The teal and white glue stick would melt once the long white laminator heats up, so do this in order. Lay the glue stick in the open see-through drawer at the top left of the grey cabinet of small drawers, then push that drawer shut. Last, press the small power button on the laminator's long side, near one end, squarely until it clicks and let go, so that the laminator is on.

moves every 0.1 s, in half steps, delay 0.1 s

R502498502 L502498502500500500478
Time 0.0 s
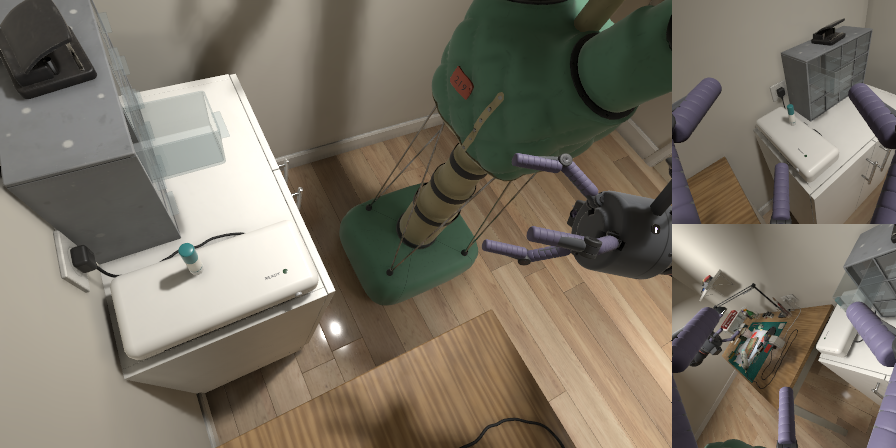C564 R505565432470507405408523531102e576491487 L556581291402507518515469594102e645500310

L494504503496500500500
L482514504490502503500
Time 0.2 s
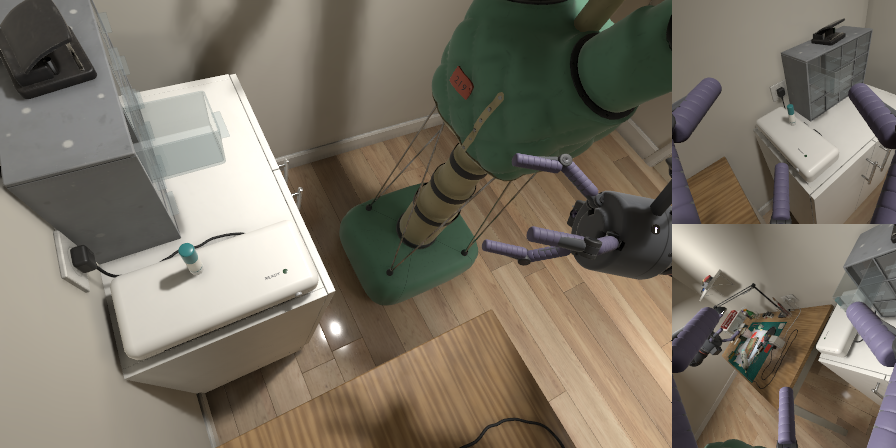C564 R505565432470507405408523531102e576491487 L555581291402507518515469594102e645500310

L462532506480502504500
L440552507471504507500
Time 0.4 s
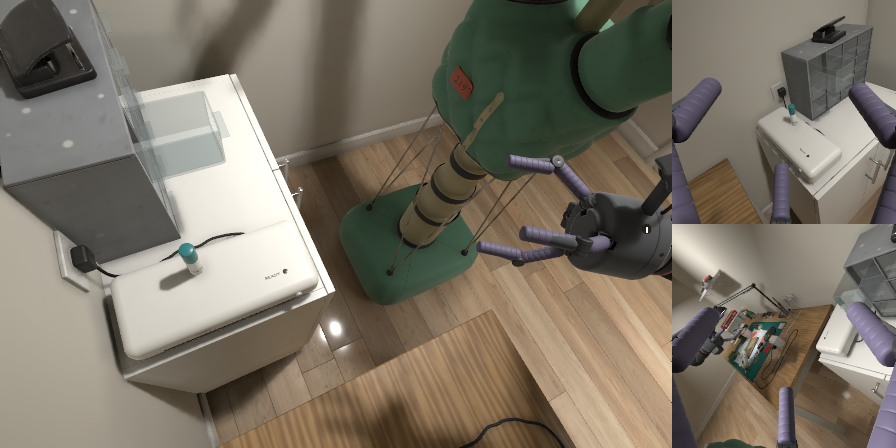C564 R505566432470507405408523531102e576491487 L554582292402507519516472595101e644501309

L423570510463504508500
L413578512457504511500
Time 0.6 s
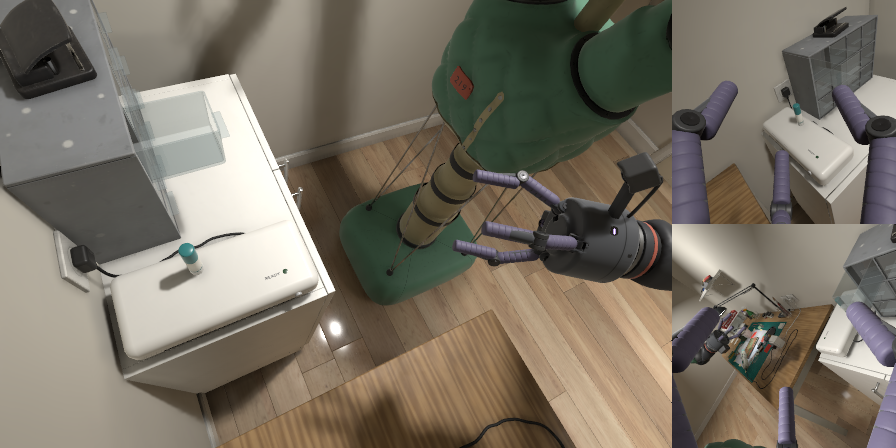C564 R505566432470507405408523531102e576491487 L548587292402506519518481597080e641504306

L411582514455504511500
L411582512453504511500
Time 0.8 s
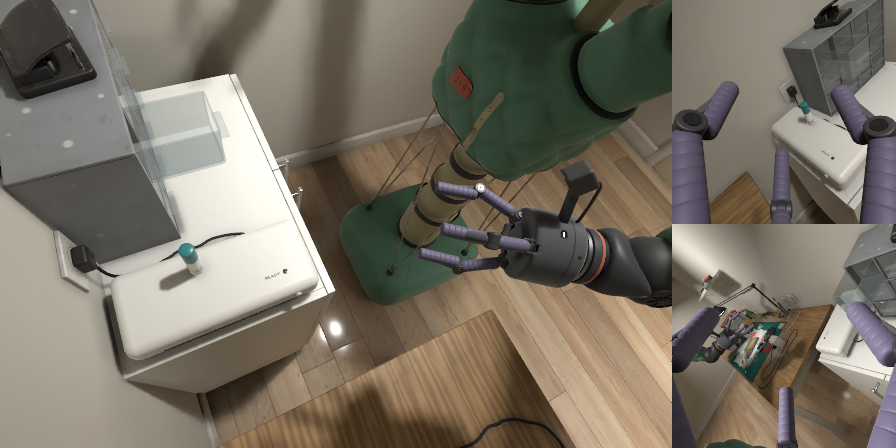C564 R505566432470507405408523531102e576491487 L540594293402506520520495598080e634511302

L411582512453504511500
L409582512453504511500
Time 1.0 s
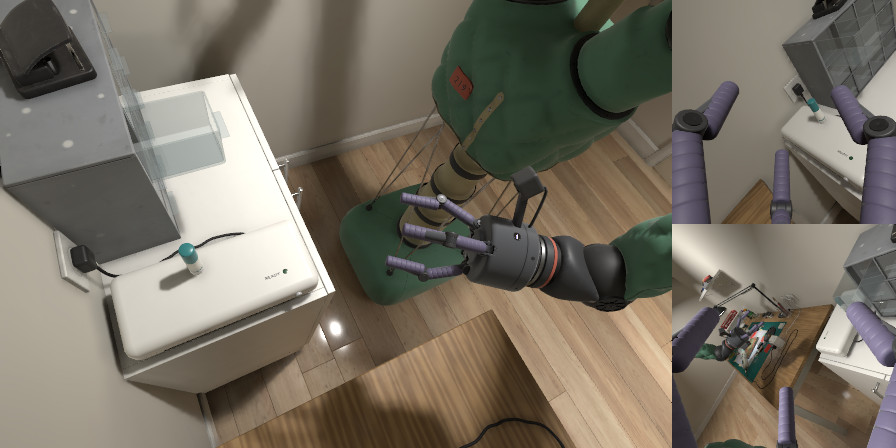C564 R505566432470507405408523531102e576491487 L532602294402505521521509597080e627518299

L409582512455504511500
L407584512455504511500
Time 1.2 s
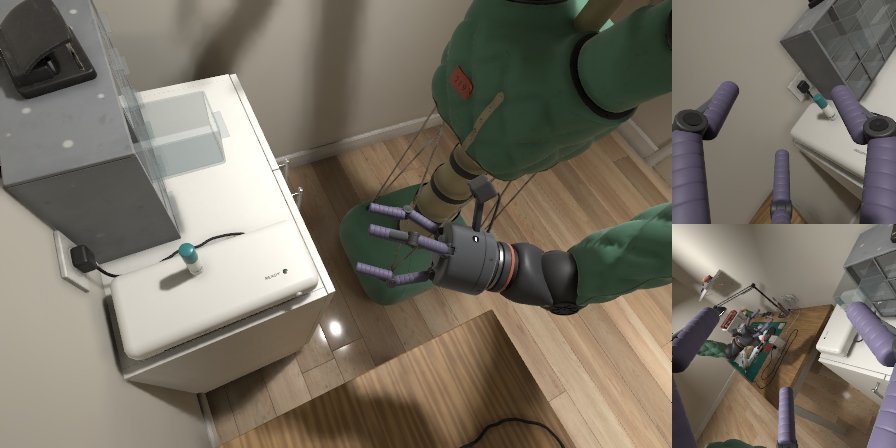C564 R505566432470507405408523531102e576491487 L524609295403505522522523595080e620526297

L409584512455504511500
L409582512453504511500
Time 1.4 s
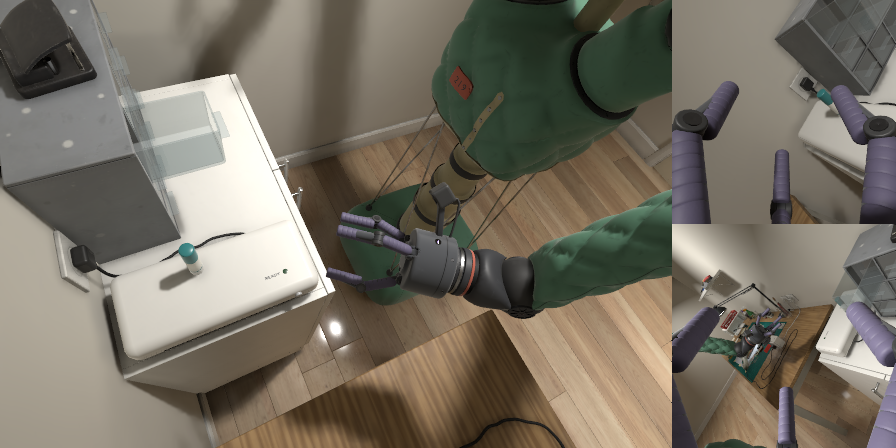C564 R505566432470507405408523531102e576491487 L515617296403504523523537590080e613534296

L409582512453504509500
L409582512453502509500
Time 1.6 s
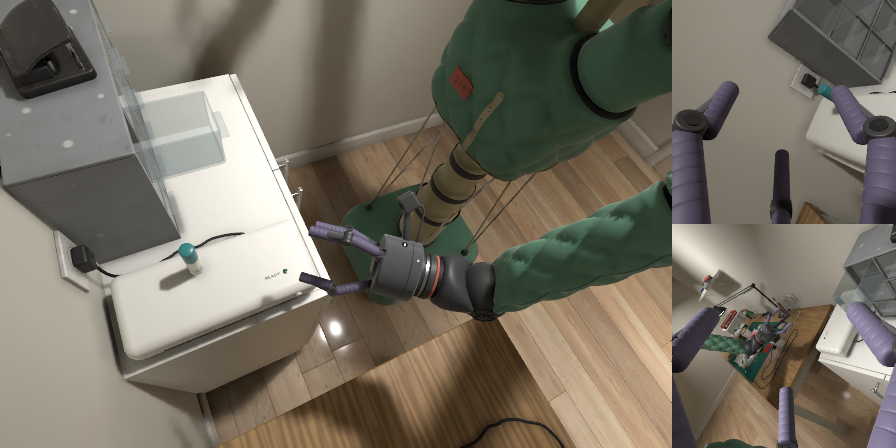C564 R505566432470507405408523531102e576491487 L507624297403504524523550584080e607542296

L409582512453502511500
L409582510453504511500
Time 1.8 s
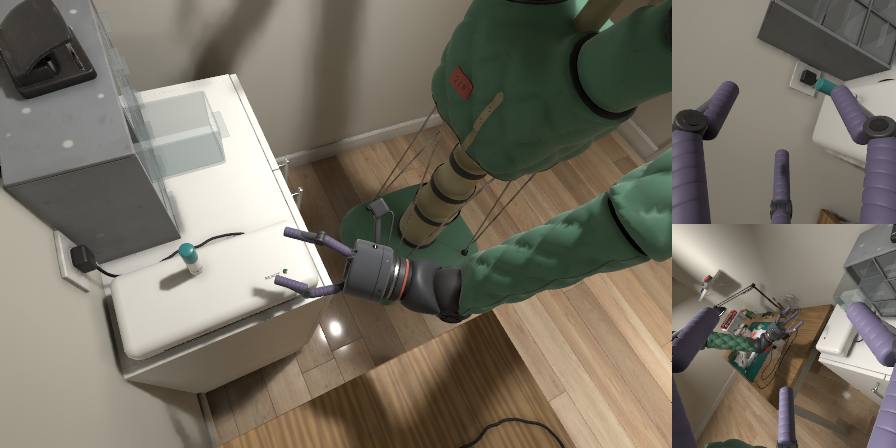C564 R505566432470507405408523531102e576491487 L499632298403505525522562576080e600551297

L411580510455504511500
L415576509457504509500
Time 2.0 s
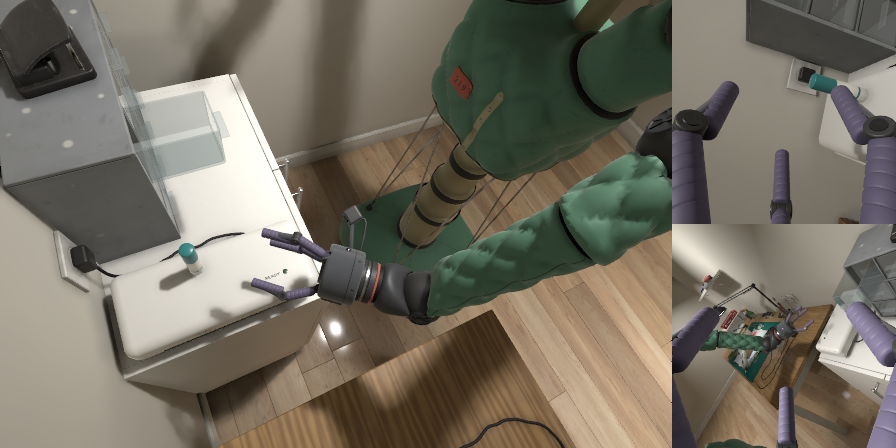C564 R505566432470507405408523531102e576491487 L491639299403504526521572566080e595560299

L430564508465502508500
L448546506472500505500
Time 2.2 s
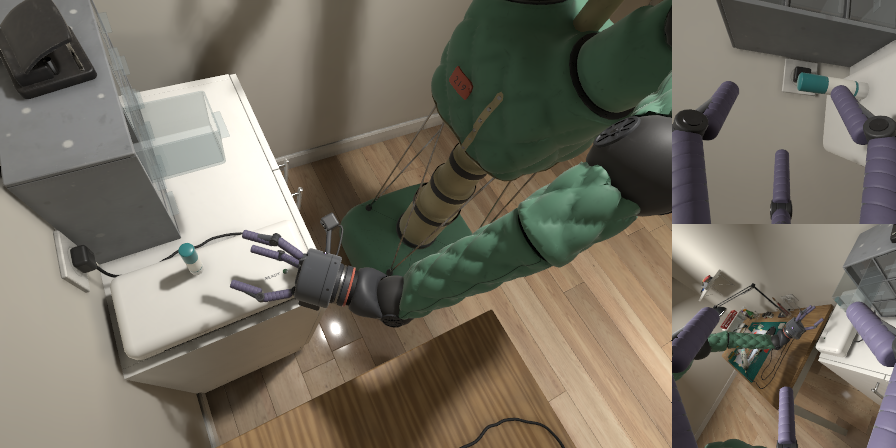C564 R505566432470507405408523531102e576491487 L483646300404505527520581556080e590569302

L470528503482500504500
hold
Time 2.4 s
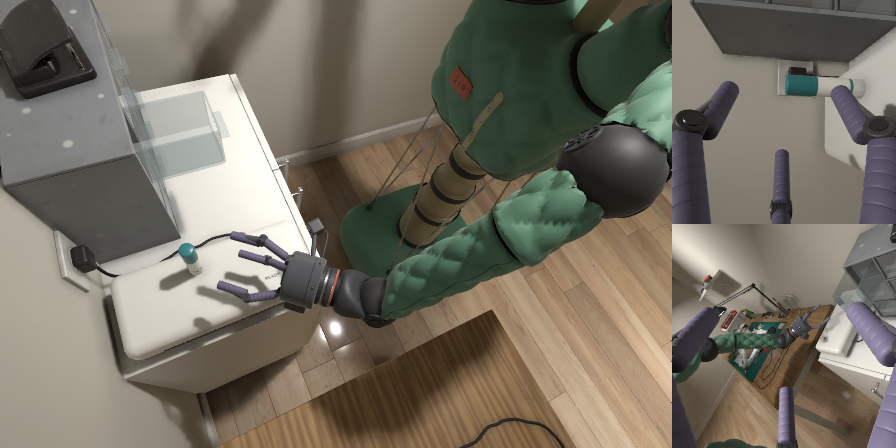C564 R505566432470507405408523531102e576491487 L479650301404505527518585549080e586576304

hold
hold
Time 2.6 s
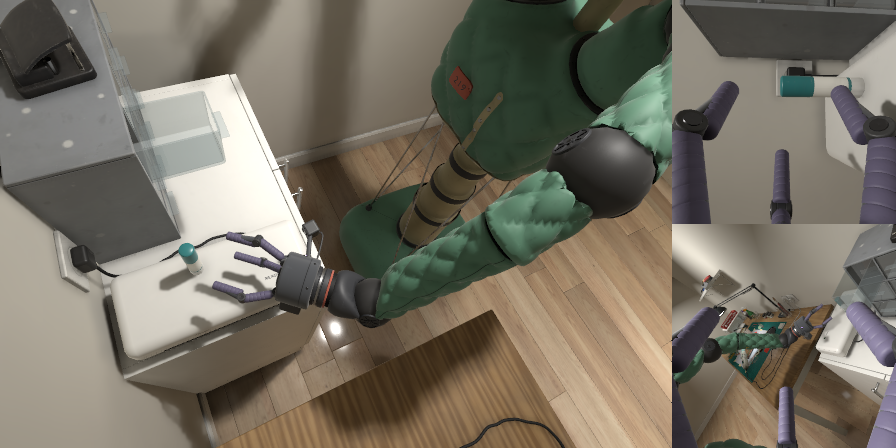C564 R505566432470507405408523531102e576491487 L477651301404505527518586547080e585578305

L502496500
R502496500
hold
L502494500
hold
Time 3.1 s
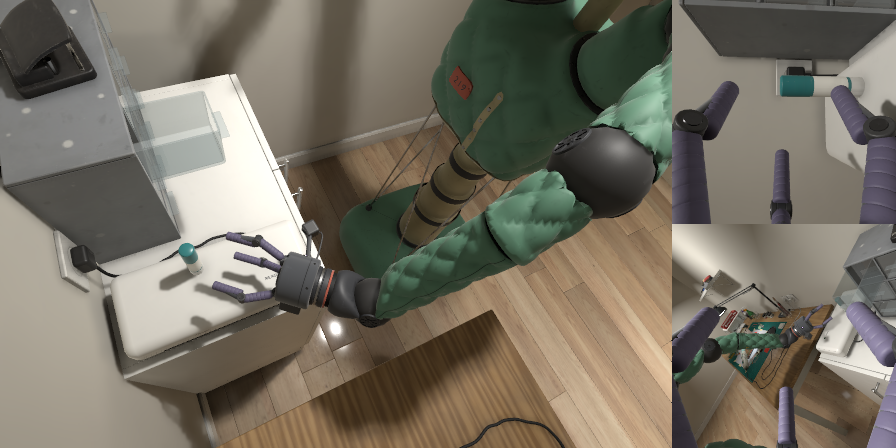C564 R505566432470507405408523531102e576491487 L477651301404505527518586547080e585578305

L504494500
hold
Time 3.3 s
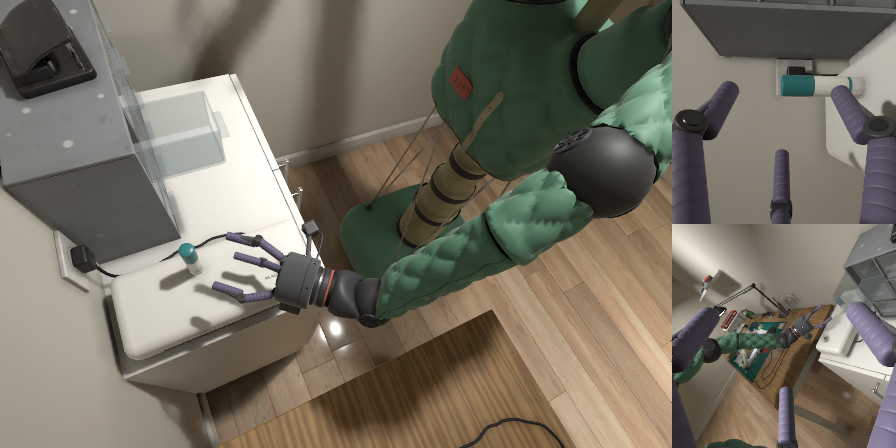C564 R505565432470507405408523531102e576491487 L477651301404505527518586547080e585578305

hold
hold
L489502505
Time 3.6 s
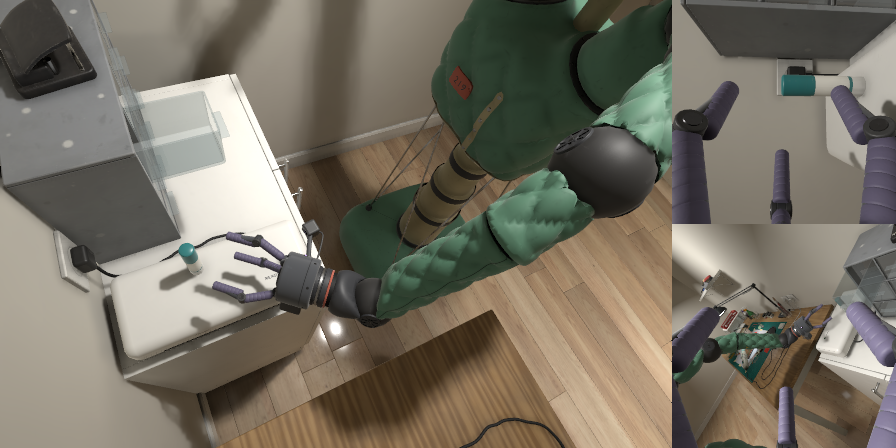C564 R505565432470507405408523531102e576491487 L478651300404505527518586547080e585578305

L473510509
L452520517500498500500
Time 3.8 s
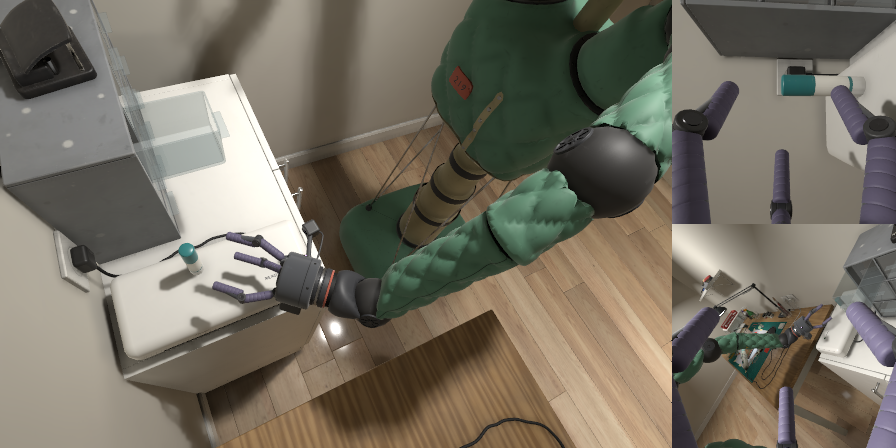C564 R505565432470507405408523531102e576491487 L477651300404505527518586547080e585578305

L440524519
L440522519
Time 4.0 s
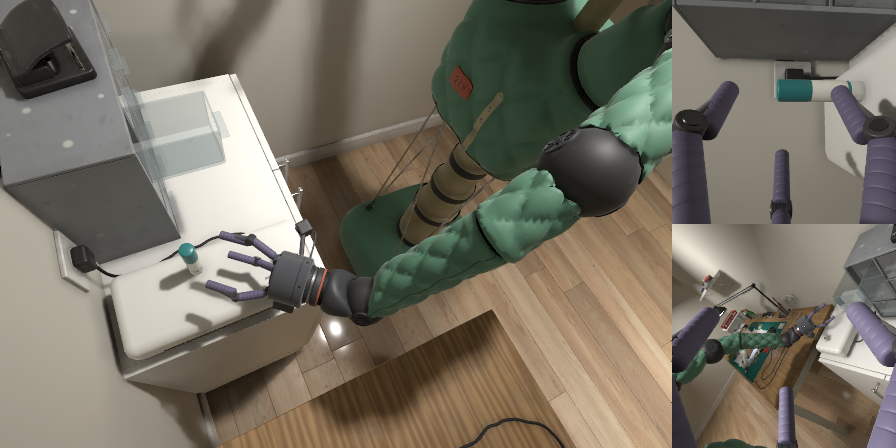C564 R505565432470507405408523531102e576491487 L473653302404505527518586547080e583582307

L449518514
L459512513
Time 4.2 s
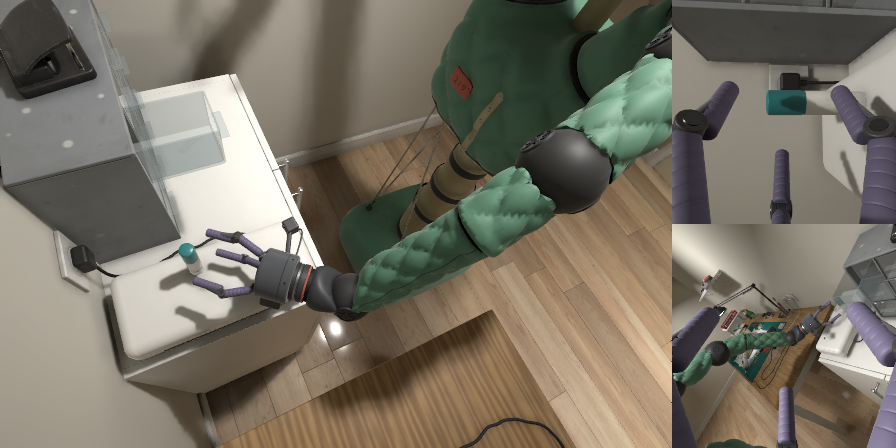C564 R505566432470507405408523531102e576491487 L468656303404505526518586547080e580587311

L469510509
L481504506
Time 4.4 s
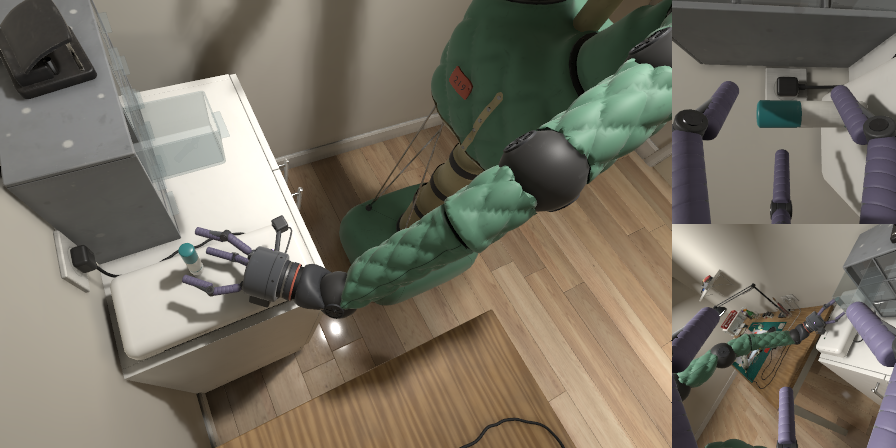C564 R505566432470507405408523531102e576491487 L463657305404505526518586547080e578591314

hold
hold
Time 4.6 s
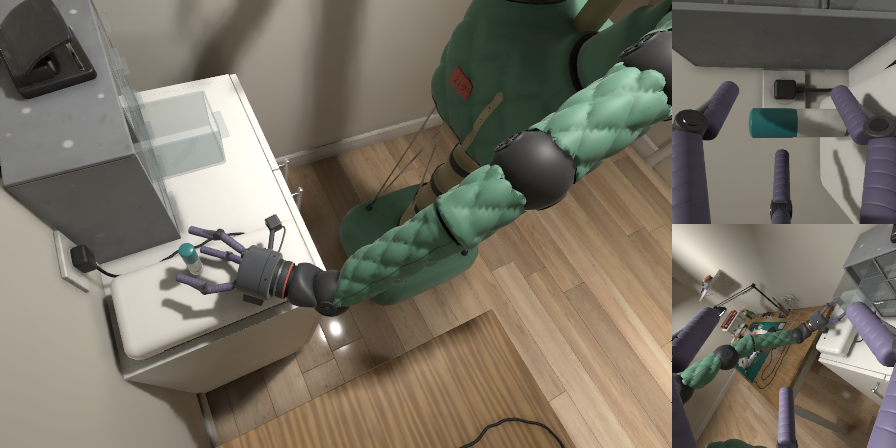C564 R505566432470507405408523531102e576491487 L461658305404505526518586547080e577594316

L504496500500500500460
L504496500500500500460
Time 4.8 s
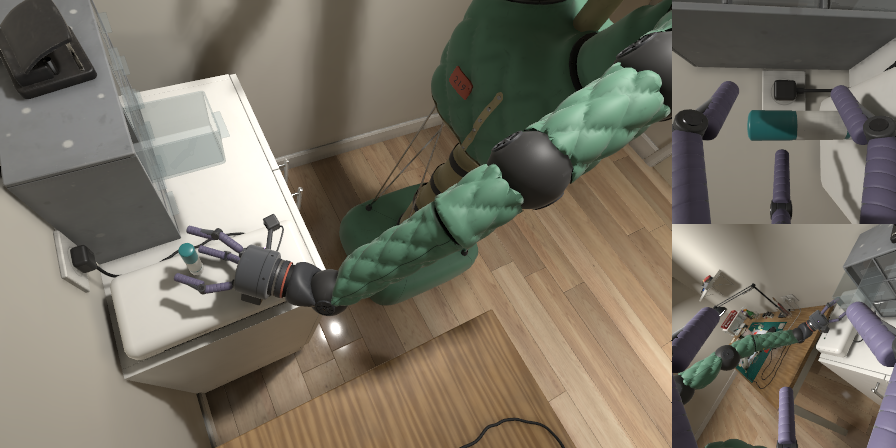C564 R505565432470507405408523531102e576491487 L461658305404505526517586547080e577594316

L504496500500500500460
L502496500500500500460
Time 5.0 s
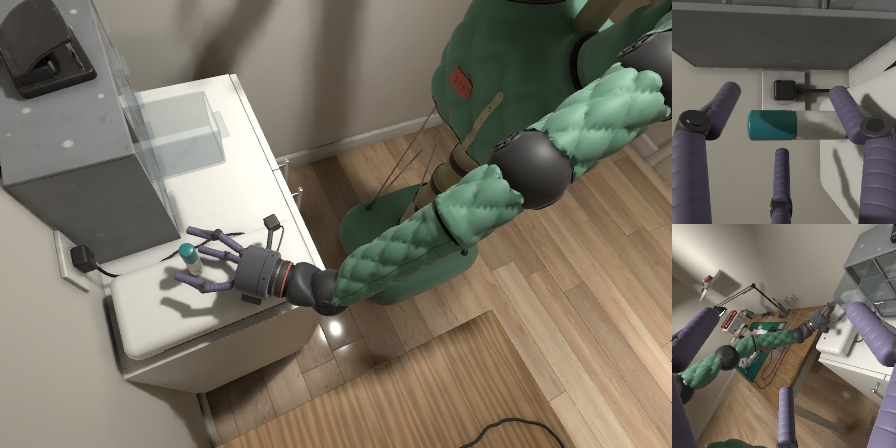C564 R505565432470507405408523531102e576491487 L461658305404505526518586547072e577594316

L502496500500500500460
L502496500500500500460
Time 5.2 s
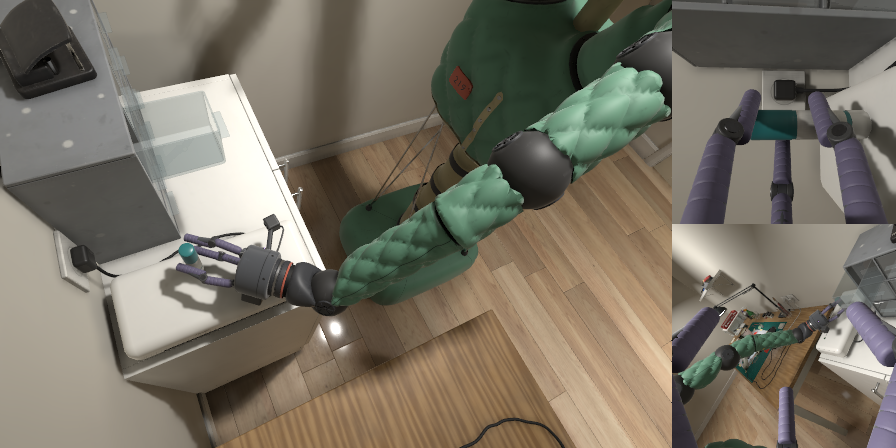C564 R505566432470507405408523531102e576491487 L461658305404506526518586547040e577594316

L504496500500500500460
hold
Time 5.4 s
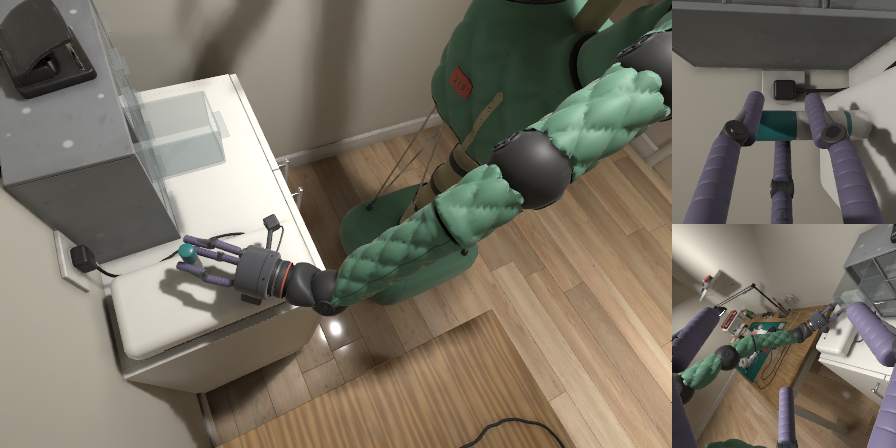C564 R505566432470507405408523531102e576491487 L461658305404506526518586547037e577594316

hold
hold
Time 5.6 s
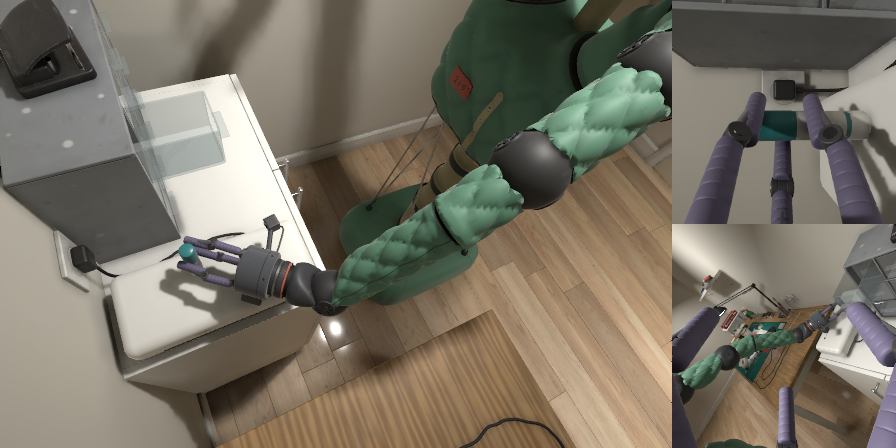C564 R505566432470507405408523531102e576491487 L461658305404506526518586547035e577594316

L504494502
L504478502
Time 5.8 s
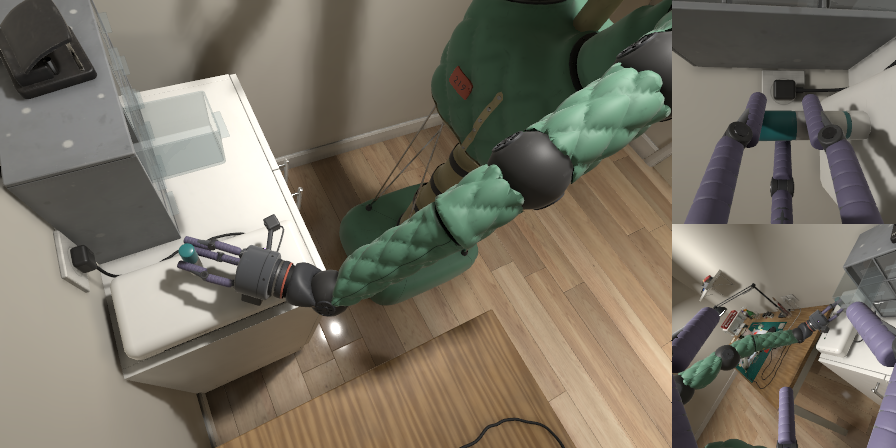C564 R505566432470507405408523531102e576491487 L461658305404506526518586547034e577594316

L506456503498500496500
L509422507497502490500
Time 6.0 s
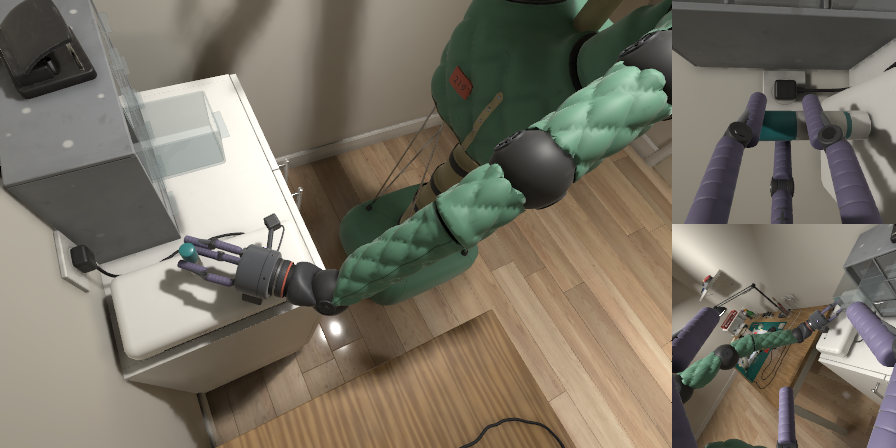C564 R505566432470507405408523531102e576491487 L461657305404506526518586547034e577593315

L513396513494506485500
L513376523494510479500
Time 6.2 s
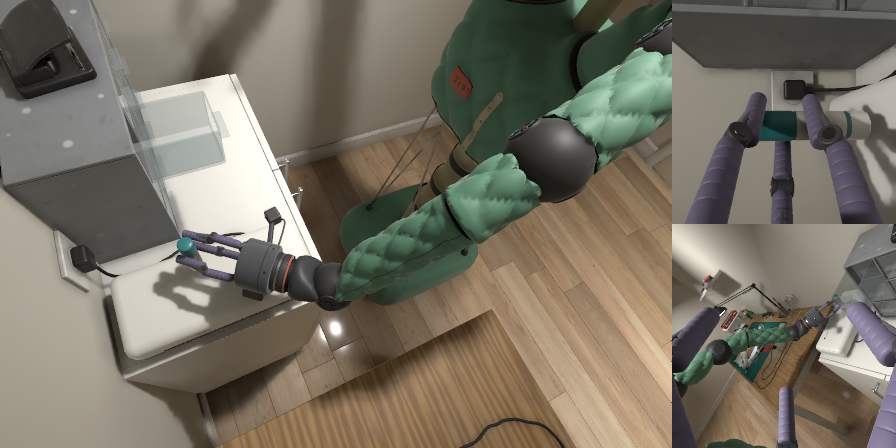C564 R505566432470507405408523531102e576491487 L461651306404509526520586546034e577585314

L509368531491512473500
L506366538488512467500
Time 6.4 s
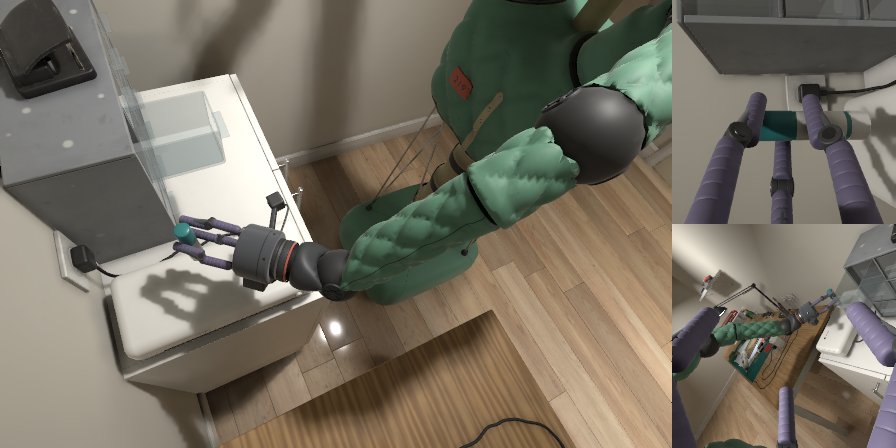C564 R505565432470507405408523531102e576491487 L462640308405516528527586544034e578571311

L505366542488510463500
L501376546489504459500
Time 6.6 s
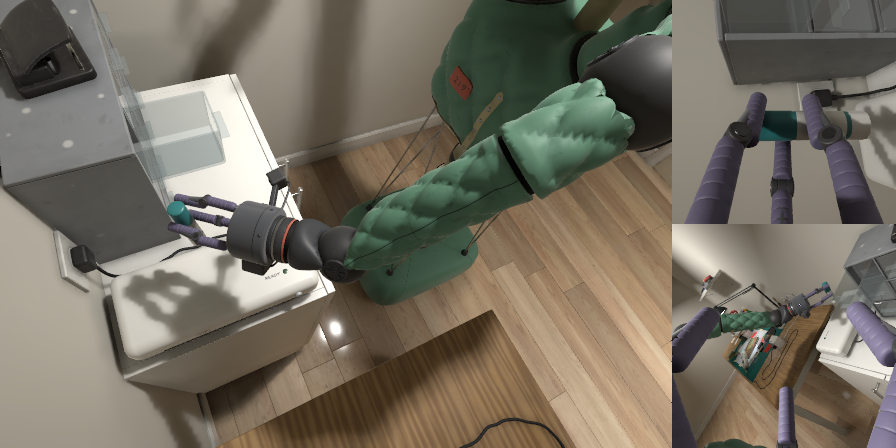C564 R505565432470507405408523531102e576491487 L463629311408526530537584540034e579556312

L496388551491498457500
L490412555493490456500
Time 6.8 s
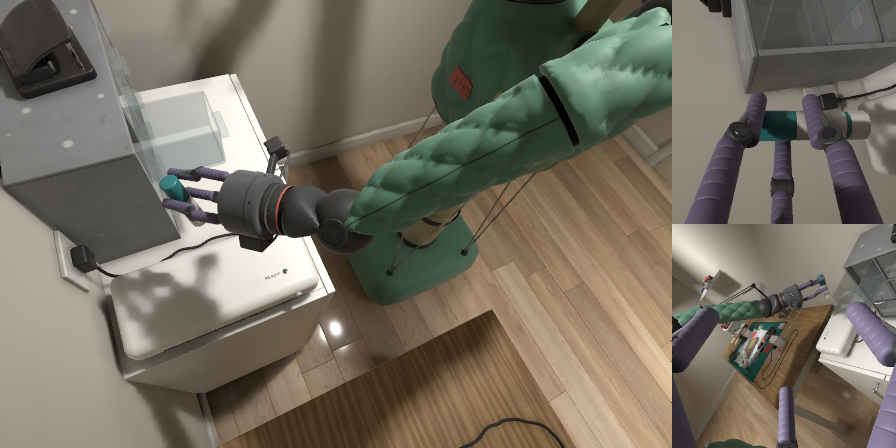C564 R505565432470507405408523531102e576491487 L463618315413538530548580537034e581542314

L484430556495482458500
L485454546498480466500
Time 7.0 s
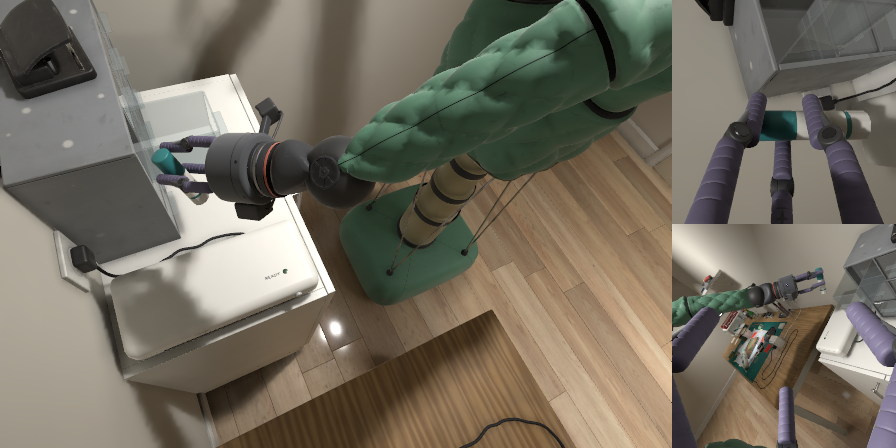C564 R505565432470507405408523531102e576491487 L462611320418550527557574537034e581531318

L488470536499480474500
L491482527500484480500
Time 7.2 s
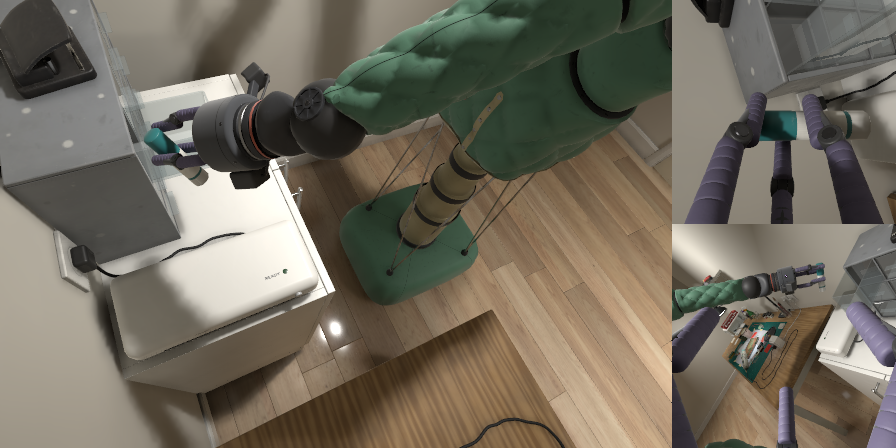C564 R505566432470507405408523531102e576491487 L460607324422558521561568540034e580524323

L491486525500484482500
L493486525498484482500
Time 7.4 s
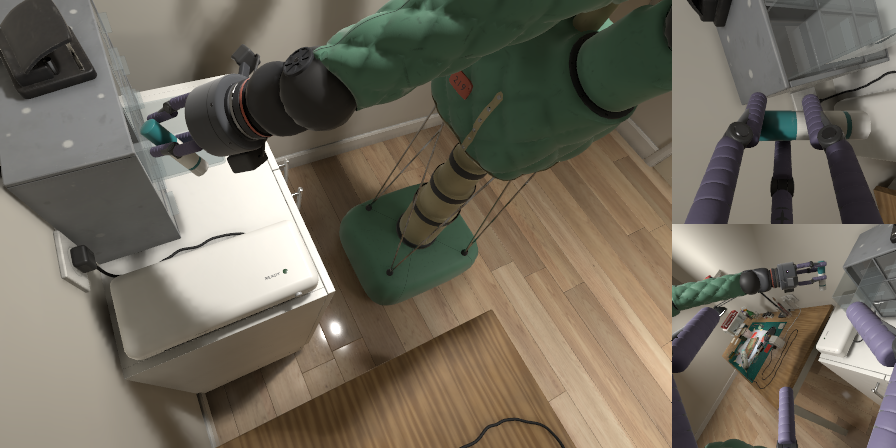C564 R505566432470507405408523531102e576491487 L459607326424563518563564543034e579522325

L493488525498484484500
L493490525500484484500
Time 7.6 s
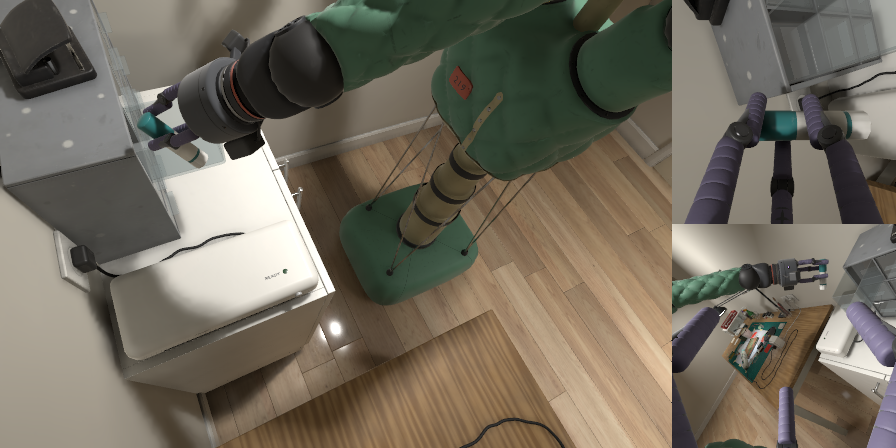C564 R505566432470507405408523531102e576491487 L458606329427567514565561546034e578520328

L492494523500484484500
L491494525500482482500
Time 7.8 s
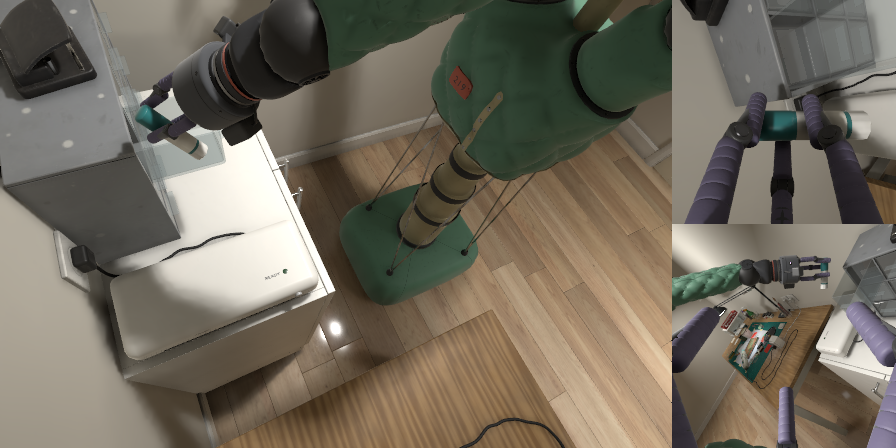C564 R505566432470507405408523531102e576491487 L457605331430570511565558549034e577519330

L487496530500478480500
L484494534499474476500
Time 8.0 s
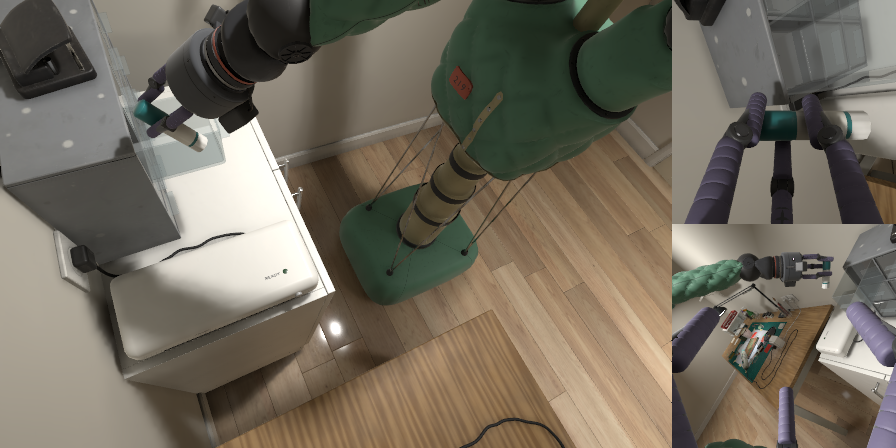C564 R505566432470507405408523531102e576491487 L456605334433574507566554552034e575519333

L482498540499468472500
L480498542499464470500
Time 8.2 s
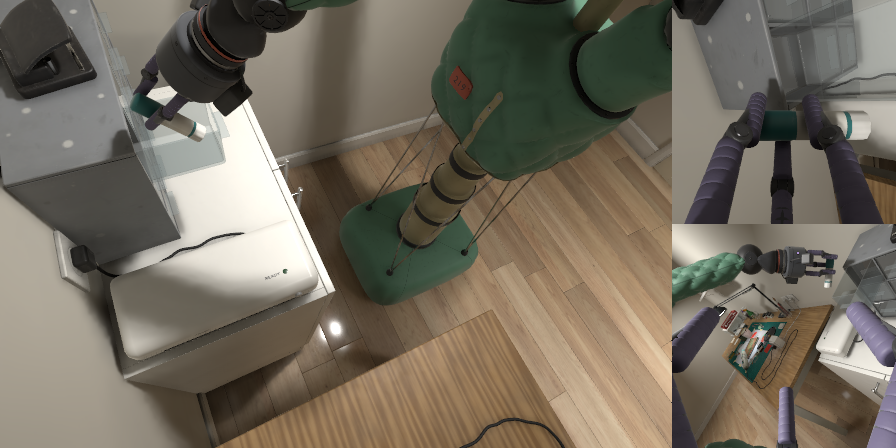C564 R505566432470507405408523531102e576491487 L454605337439579502566549557034e573520337

L481500544499464470500
L480500542499466474500
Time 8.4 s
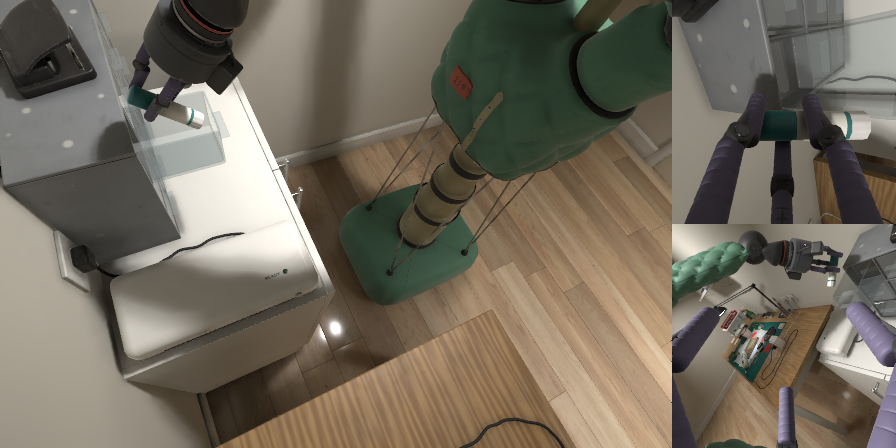C564 R505566432470507405408523531102e576491487 L452605341447584496563543564034e569523343

L486498534500474478500
L493498525498482486500
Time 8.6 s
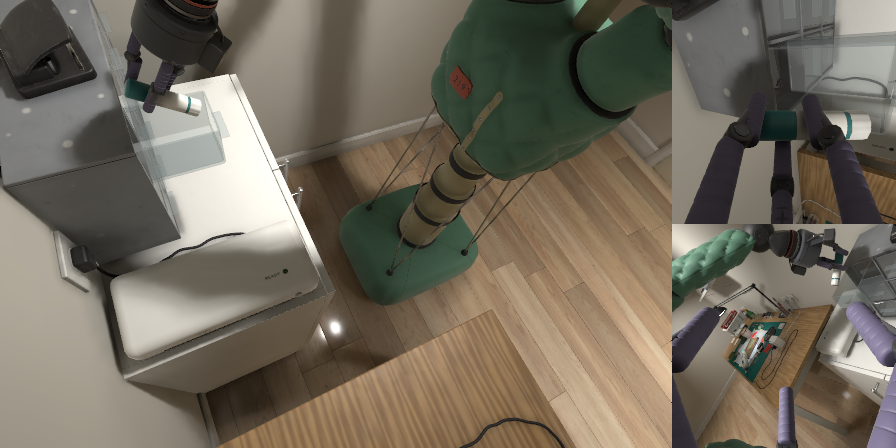C564 R505566432470507405408523531102e576491487 L450605344454588491560538570034e564528349

L499496512499490492500
hold
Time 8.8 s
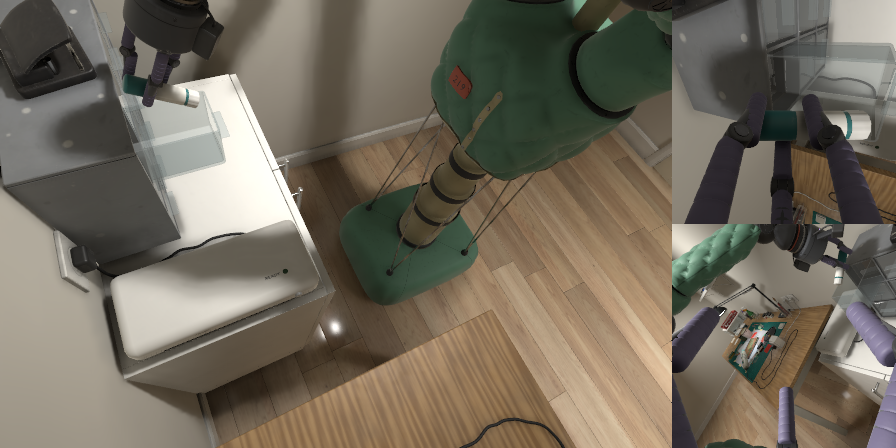C564 R505566432470507405408523531102e576491487 L449606347459590488558536573034e561533353

L504496500
hold
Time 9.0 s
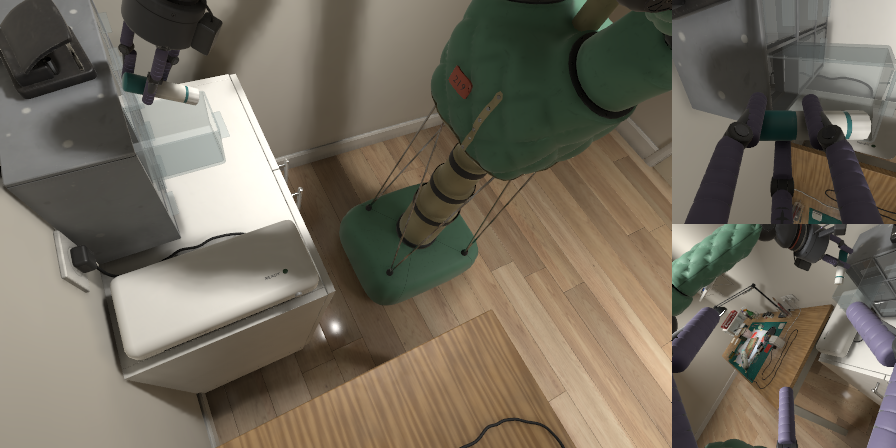C564 R505566432470507405408523531102e576491487 L449605347460591488557536574034e560534354

hold
hold
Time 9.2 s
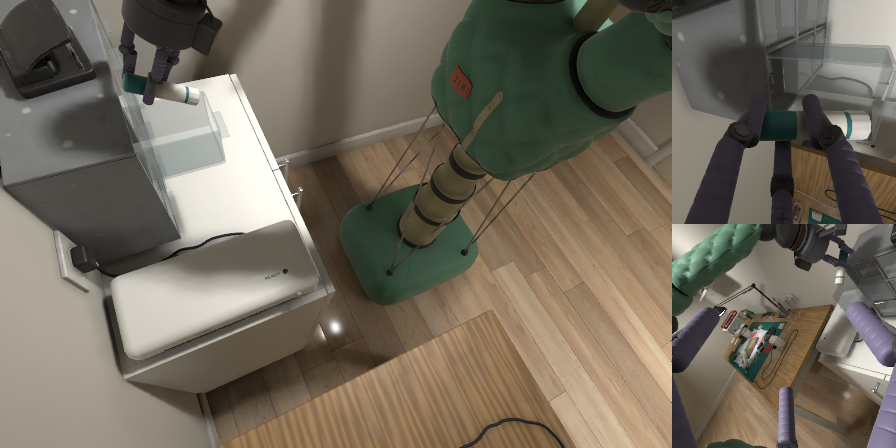C564 R505566432470507405408523531102e576491487 L449606347460591488558535574034e560535354

hold
L506496497
L508496497
